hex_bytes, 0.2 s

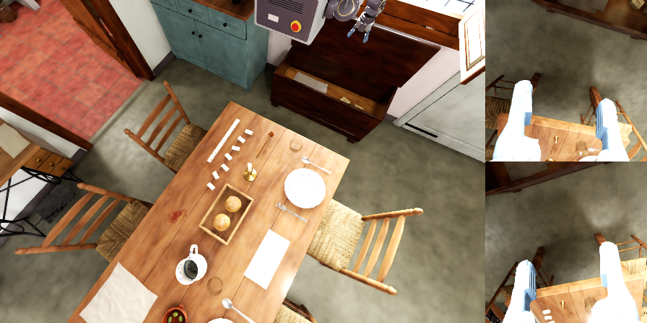R 578 817 994, 0 100 0, 85 0 -52, 72. L 359 799 1148, 0 100 0, 85 0 -52, 72. Base. Camera 1927, -4 94 34, 100 5 0

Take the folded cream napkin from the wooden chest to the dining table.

800800800800800800000800800800800800800000800800800
